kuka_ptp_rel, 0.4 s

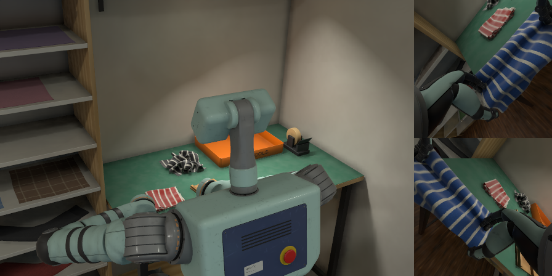R joints 56 41 -62 115 62 -106 112, 466 -87 16, -10 0 -100, 100 -1 -10, 50, tips 13 7 105, 18 69 105, 3 69 105. L joints 60 48 -67 116 62 -98 110, 469 116 16, -11 0 -99, -99 0 11, 48, tips 13 -8 105, 18 -68 105, 4 -69 105. Torso joints 196. Base. Camera -705 539 1013, 78 -44 -44, -48 -87 2

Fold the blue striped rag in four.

R: PTP_REL {A1 0.66, A2 -0.45, A3 0.39, A4 -2.14, A5 -0.05, A6 1.44, A7 -1.79}
R: GRIP(54.7)
R: SET_index({index_x -0.5, index_y 1.9, index_z 0.0})
R: SET_middle({middle_x 0.1, middle_y 2.3, middle_z 0.1})
L: PTP_REL {A1 0.44, A2 -0.56, A3 0.31, A4 -2.23, A5 -0.05, A6 1.42, A7 -1.85}
L: GRIP(53.7)
L: SET_index({index_x -0.4, index_y -2.4, index_z -0.1})
L: SET_middle({middle_x -0.4, middle_y -1.1, middle_z -0.6})
